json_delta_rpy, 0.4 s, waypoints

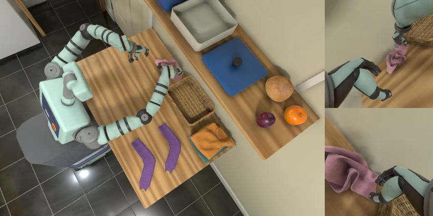R 808 -122 56, 1 1 -100, 99 10 1, 29, tips 13 20 104, 18 60 105, 3 64 105. L 648 45 177, 0 -1 -100, -100 0 0, 51, tips 12 -8 104, 18 -71 106, 3 -71 105. Base. Camera 327 -541 1221, 23 22 -95, 84 -54 8

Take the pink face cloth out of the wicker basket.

{"right": {"position": {"x": 13.9, "y": -5.7, "z": -28.5}, "rotation": {"roll": -0.3, "pitch": 0.7, "yaw": -1.2}, "grip": 0.38, "thumb": {"thumb_x": -0.9, "thumb_y": -2.5, "thumb_z": -0.1}, "index": {"index_x": 0.0, "index_y": -0.3, "index_z": 0.0}, "middle": {"middle_x": 0.0, "middle_y": -3.3, "middle_z": -0.5}}, "left": {"position": {"x": 0.3, "y": -0.7, "z": -1.0}, "rotation": {"roll": 0.5, "pitch": -0.5, "yaw": 0.0}, "grip": 0.64, "thumb": {"thumb_x": -0.1, "thumb_y": 0.0, "thumb_z": 0.0}, "index": {"index_x": 0.0, "index_y": -0.1, "index_z": 0.0}, "middle": {"middle_x": 0.0, "middle_y": -0.1, "middle_z": 0.0}}, "base": {"forward": 0.0, "left": 0.7, "turn_left": 0.0}}
